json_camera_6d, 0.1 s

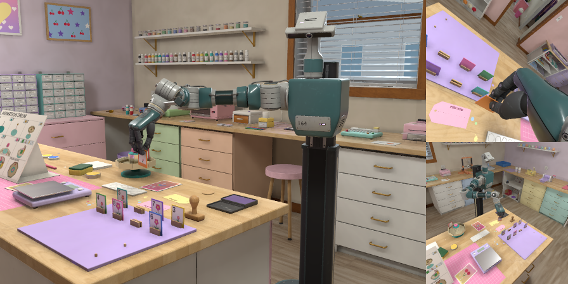R -236 28 1472, -5 98 18, -77 8 -63, 0, tips 15 39 125, 24 51 126, 6 51 125, -9 41 57, -21 41 51. Base. Camera 459, 0 -99 -16
{"arm": {"position": [-0.236, 0.028, 1.472], "rotation": [0.634, 0.172, -0.754, -0.772, 0.079, -0.631], "gripper": 0.000, "thumb": [0.015, 0.039, 0.125], "index": [0.024, 0.051, 0.126], "middle": [0.006, 0.051, 0.125], "ring": [-0.009, 0.041, 0.057], "little": [-0.021, 0.041, 0.051]}, "base": [0.000, 0.000, 0.000]}

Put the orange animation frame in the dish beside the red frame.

{"arm": {"position": [-0.240, 0.018, 1.541], "rotation": [0.599, 0.192, -0.777, -0.799, 0.078, -0.596], "gripper": 0.000, "thumb": [0.016, 0.054, 0.119], "index": [0.022, 0.043, 0.123], "middle": [0.005, 0.043, 0.121], "ring": [-0.010, 0.041, 0.056], "little": [-0.021, 0.041, 0.051]}, "base": [0.000, 0.000, 0.000]}
